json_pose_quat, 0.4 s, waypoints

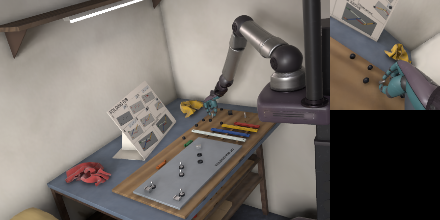R 568 -352 794, 0 0 -100, 98 -22 0, 7, tips 15 31 125, 15 62 125, 7 44 74, -10 41 66, -21 39 60. Base. Camera -252 1378 1661, 50 -77 -38, -86 -47 -18
{"arm": {"position": [0.568, -0.352, 0.794], "rotation": [0.001, 0.780, 0.626, 0.000], "gripper": 0.007, "thumb": [0.015, 0.031, 0.125], "index": [0.015, 0.062, 0.125], "middle": [0.007, 0.044, 0.074], "ring": [-0.010, 0.041, 0.066], "little": [-0.021, 0.039, 0.060]}, "base": [0.000, 0.000, 0.000]}

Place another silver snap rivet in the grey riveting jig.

{"arm": {"position": [0.569, -0.351, 0.793], "gripper": 0.000, "thumb": [0.015, 0.041, 0.125], "index": [0.017, 0.053, 0.126], "middle": [0.007, 0.044, 0.073]}}
